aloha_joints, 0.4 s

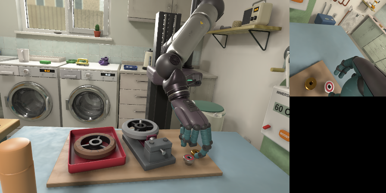R joints -7 61 -41 81 -89 -51 81, 664 -102 66, 0 0 -100, 91 42 0, 41, tips 15 19 125, 24 75 125, 6 75 126, -10 40 66, -22 39 60. Torso joints 633. Camera 1079 -318 330, -95 17 -28, 16 99 7
[-0.125, 1.059, -0.710, 1.415, -1.554, -0.888, 1.409, 0.43, 0.015, 0.019, 0.125, 0.024, 0.075, 0.125, 0.006, 0.075, 0.126, -0.010, 0.040, 0.066, -0.022, 0.039, 0.060, 0.633]

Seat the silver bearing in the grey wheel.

[-0.107, 1.110, -0.677, 1.409, -1.502, -0.863, 1.353, 0.43, 0.015, 0.019, 0.125, 0.024, 0.075, 0.126, 0.006, 0.075, 0.126, -0.010, 0.040, 0.066, -0.021, 0.039, 0.060, 0.633]
